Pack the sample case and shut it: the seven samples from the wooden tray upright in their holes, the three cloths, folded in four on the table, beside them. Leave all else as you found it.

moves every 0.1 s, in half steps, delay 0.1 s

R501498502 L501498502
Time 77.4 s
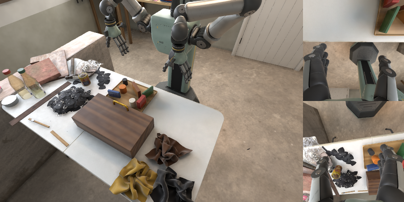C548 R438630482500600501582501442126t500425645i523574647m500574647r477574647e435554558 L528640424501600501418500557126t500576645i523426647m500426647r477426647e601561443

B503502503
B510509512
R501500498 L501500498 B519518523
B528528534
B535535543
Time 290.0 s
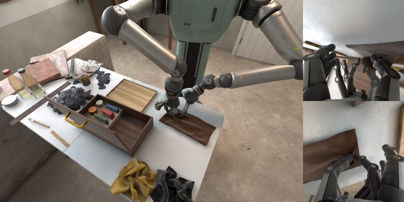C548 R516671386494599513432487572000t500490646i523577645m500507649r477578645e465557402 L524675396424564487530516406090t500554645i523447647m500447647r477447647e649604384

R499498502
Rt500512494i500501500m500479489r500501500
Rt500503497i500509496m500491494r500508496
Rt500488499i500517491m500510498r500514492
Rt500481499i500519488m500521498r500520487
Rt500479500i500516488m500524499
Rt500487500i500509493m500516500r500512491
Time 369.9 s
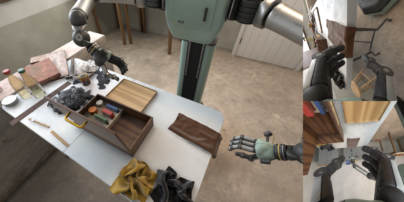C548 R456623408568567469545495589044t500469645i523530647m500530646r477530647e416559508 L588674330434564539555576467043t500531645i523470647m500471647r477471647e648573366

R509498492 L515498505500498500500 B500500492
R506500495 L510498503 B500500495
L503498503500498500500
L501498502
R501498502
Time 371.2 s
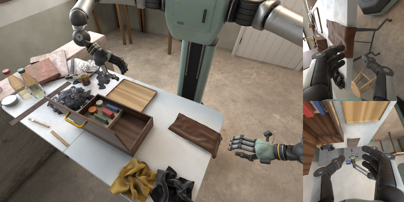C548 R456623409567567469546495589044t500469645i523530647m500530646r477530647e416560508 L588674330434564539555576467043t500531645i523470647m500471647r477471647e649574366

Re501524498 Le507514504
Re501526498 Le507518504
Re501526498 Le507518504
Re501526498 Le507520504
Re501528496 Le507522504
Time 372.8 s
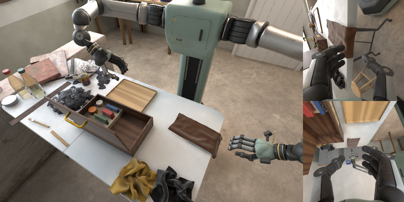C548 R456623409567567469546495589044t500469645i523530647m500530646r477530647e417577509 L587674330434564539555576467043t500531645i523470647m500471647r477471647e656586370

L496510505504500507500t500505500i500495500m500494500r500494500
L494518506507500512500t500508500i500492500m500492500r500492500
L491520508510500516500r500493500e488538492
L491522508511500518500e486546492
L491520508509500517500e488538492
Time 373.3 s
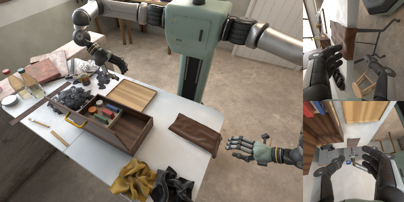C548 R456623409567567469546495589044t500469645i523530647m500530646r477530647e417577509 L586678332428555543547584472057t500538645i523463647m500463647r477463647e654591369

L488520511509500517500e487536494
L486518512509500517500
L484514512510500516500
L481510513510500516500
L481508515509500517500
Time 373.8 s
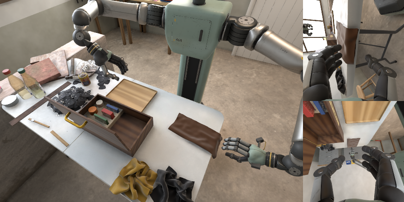C548 R456623409567567469546495589044t500469645i523530647m500530646r477530647e417577509 L582683334421538548533592481059t500539645i523462647m500463647r477462647e651600368

L483506514509500517500
L486504512509500513500
L489502509505498510500
L494500506
hold
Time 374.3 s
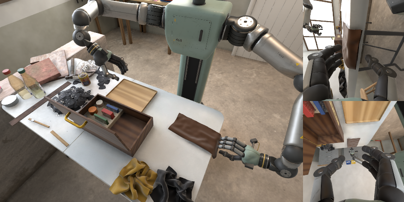C548 R456623409567567469546495589044t500469645i523530647m500530646r477530647e417577509 L577684337417525549521597487059t500539645i523462647m500463647r477462647e650609369

hold
hold
L493496508
L485492514
L483492516
L481492513
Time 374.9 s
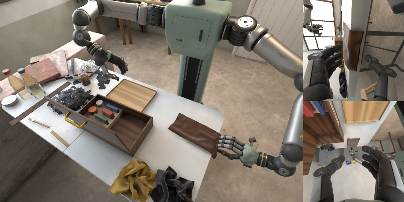C548 R456623409567567469546495589044t500469645i523530647m500530646r477530647e417577509 L576683338416525549521597487059t500539645i523462647m500463647r477462647e651609369

L486492510
L492490506
L496488505
L499484504
L501482502
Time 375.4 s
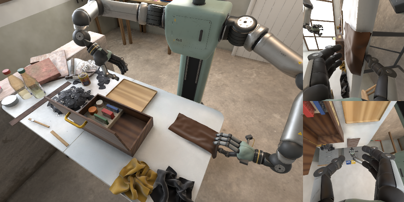C548 R456623409567567469546495589044t500469645i523530647m500530646r477530647e417577509 L572681340416525549521597487059t500539645i523462647m500463647r477462647e653608370

L502480501
L502482499
L504482499
L504484501
L502484501
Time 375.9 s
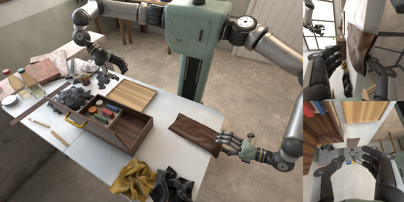C548 R456623409567567469546495589044t500469645i523530647m500530646r477530647e417577509 L573677340416525549521597487059t500539645i523462647m500463647r477462647e655606371

L501488502
L501490502
hold
hold
hold
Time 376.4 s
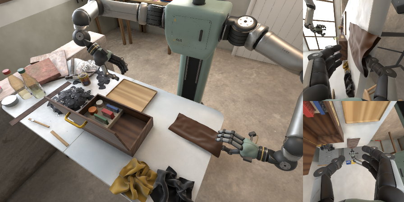C548 R456623409567567469546495589044t500469645i523530647m500530646r477530647e417577509 L573674340416525549521597487059t500539645i523462647m500463647r477462647e656605372

hold
L504502499t500498500i500502500m500502500r500502500
L507504498t500495500i500505500m500505500r500505500
L505504497
L504502499t500495500i500505500m500505500r500505500
L504502499t500495500i500505500m500505500r500505500
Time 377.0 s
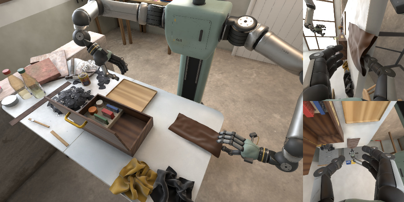C548 R456623409567567469546495589044t500469645i523530647m500530646r477530647e417577509 L574675339416525549521597487051t500536645i523466647m500467647r477466647e655605371

L504502499t500495500i500505500m500505500r500505500
L502502499t500495500i500505500m500506500r500505500
L502502499t500495500i500505500m500506500r500505500
L504502499t500495500i500505500m500506500r500505500
L504502499t500495500i500505500m500506500r500505500
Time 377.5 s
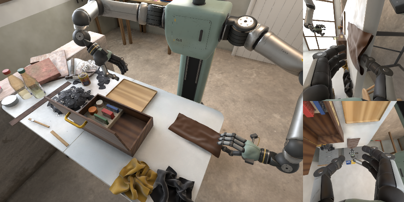C548 R456623409567567469546495589044t500469645i523530647m500530646r477530647e417577509 L575676339416525549521597487037t500529645i523473647m500474647r477473647e654605371

L504502499t500495500i500505500m500506500r500505500
L504504499t500495500i500505500m500506500r500505500
Lt500495500i500505500m500506500r500505500
L502502501t500495500i500505500m500506500r500505500
L501502502t500495500i500505500m500506500r500505500
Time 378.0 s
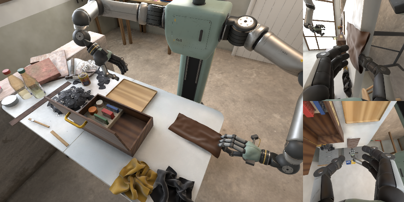C548 R456623409567567469546495589044t500469645i523530647m500530646r477530647e417577509 L576677338416525549521597487022t500523645i523480647m500483647r477480647e653605370

L501502502t500495500i500505500m500506500r500505500
L501502502t500495500i500505500m500506500r500505500
L501502502t500495500i500505500m500506500r500505500
L499502502t500495500i500505500m500506500r500505500
L499502502t500495500i500505500m500506500r500505500
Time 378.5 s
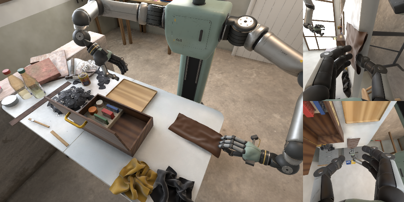C548 R456623409567567469546495589044t500469645i523530647m500530646r477530647e417577509 L576679338416525549521597487007t500516645i523487647m500491647r477487647e653606370

Lt500495500i500505500m500506499r500505500
Lt500495500i500506500m500506499r500505500
L500500500t500495500i500506500r500505500
Lt500494500i500506500r500506500
Lt500498499i500506500m500503499r500506500
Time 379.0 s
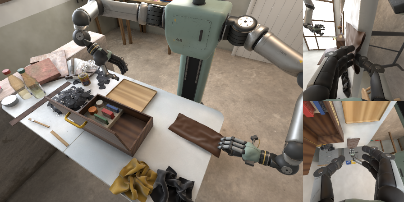C548 R456623409567567469546495589044t500469645i523530647m500530646r477530647e417577509 L576679338416525549521597487000t500512646i523495647m500495648r477494647e653606370

Lt500496498i500501499m500505498r500501499
Lt500492496i500503498m500508497r500502498
Lt500487495i500504498m500510496r500503498
L501498502t500485494i500505498m500511496r500505498
Lt500486494
hold
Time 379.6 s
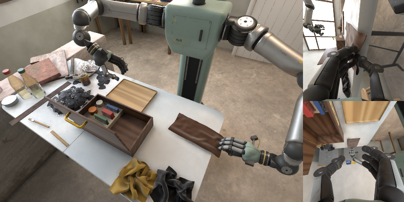C548 R456623409567567469546495589044t500469645i523530647m500530646r477530647e417577509 L576679338416525549521597487000t500510645i523501645m500493649r477500645e653606370

hold
hold
L505494497499502498500
L512492493497502495500
L521488487496502493500
L526486485494502492500
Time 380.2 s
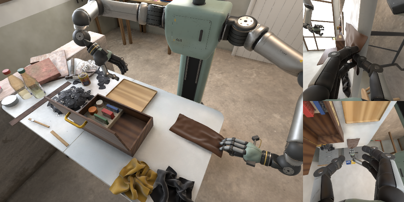C548 R456623409567567469546495589044t500469645i523530647m500530646r477530647e417577509 L578678337417527550523596486000t500509645i523503644m500492649r477502644e652605369

L526486483493502489500
L526486483493502489500
L527484481493502489500
L526484483493502489500
L528484483493502489500
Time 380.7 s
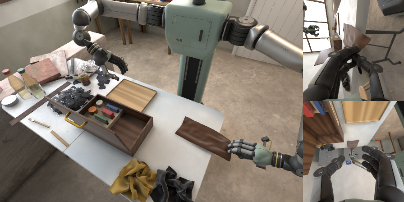C548 R456623409567567469546495589044t500469645i523530647m500530646r477530647e417577509 L585675332421537549531593480000t500509645i523503644m500492649r477502644e651597367

L528484483493502489500
L526484483493502488500
L524484484493504488500
L526484485493504489500
L526482483491502489500
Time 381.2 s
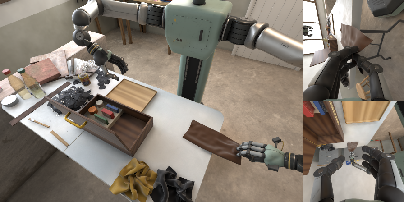C548 R456623409567567469546495589044t500469645i523530647m500530646r477530647e417577509 L593672327427548548540588474000t500509645i523503644m500492649r477502644e648589366

L526482483491502487500
L526482485491502487500e474482488
L526482485493502489500e471488487
L524484484493502489500e467492484
L519486487495502490500e462496482
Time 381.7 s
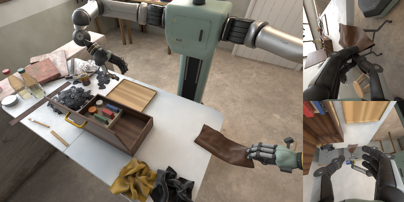C548 R456623409567567469546495589044t500469645i523530647m500530646r477530647e417577509 L600668322433559545549581467000t500508645i523503644m500492649r477502644e644583364

L513488491496502493500e462502480
Le476504489
L501498502498500499500
hold
hold
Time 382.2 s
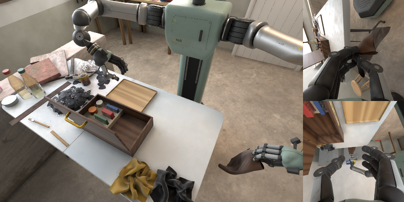C548 R456623408567567469546495589044t500469645i523530647m500530646r477530647e417577509 L603666319437564544553577463000t500508645i523503644m500492649r477502644e639583361

L499498502
hold
hold
hold
hold
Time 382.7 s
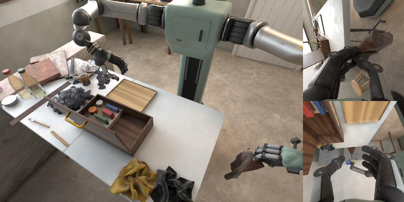C548 R456623409567567469546495589044t500469645i523530647m500530646r477530647e417577509 L603666319437564543553577463000t500508645i523503644m500492649r477502644e639583361

hold
hold
hold
hold
hold
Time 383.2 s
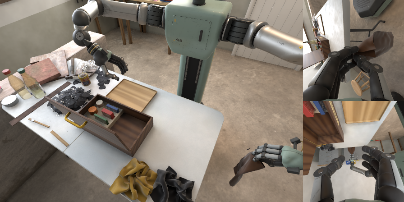C548 R456623409567567469546495589044t500469645i523530647m500530646r477530647e417577509 L603666319437564543553577463000t500508645i523503644m500492649r477502644e639583361

hold
hold
hold
hold
hold
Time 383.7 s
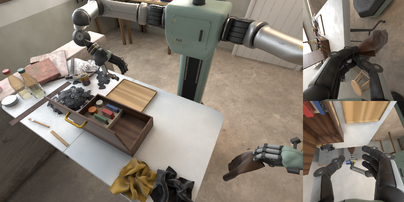C548 R456623409567567469546495589044t500469645i523530647m500530646r477530647e417577509 L603666319437564543553577463000t500508645i523503644m500492649r477502644e639583361

hold
hold
hold
hold
hold
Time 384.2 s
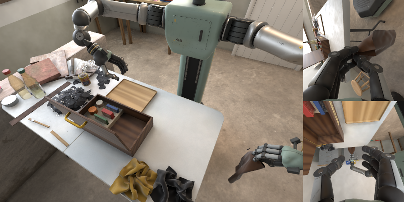C548 R456623409567567469546495589044t500469645i523530647m500530646r477530647e417577509 L603666319437564543553577463000t500508645i523503644m500492649r477502644e639583361

hold
hold
hold
hold
hold
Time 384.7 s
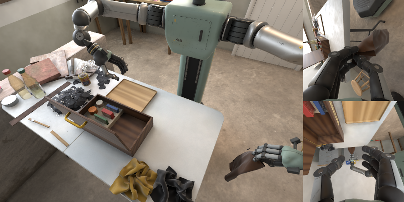C548 R456623409567567469546495589044t500469645i523530647m500530646r477530647e417577509 L603666319437564543553577463000t500508645i523503644m500492649r477502644e639583361

hold
hold
hold
hold
hold
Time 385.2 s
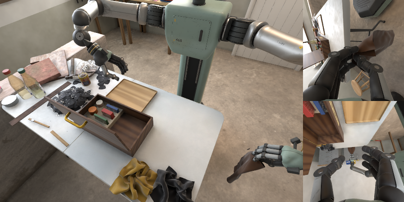C548 R456623409567567469546495589044t500469645i523530647m500530646r477530647e417577509 L603666319437564543553577463000t500508645i523503644m500492649r477502644e639583361

hold
hold
hold
hold
hold
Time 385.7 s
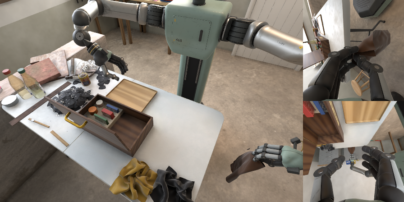C548 R456623409567567469546495589044t500469645i523530647m500530646r477530647e417577509 L603666319437564543553577463000t500508645i523503644m500492649r477502644e639583361

hold
hold
hold
hold
hold
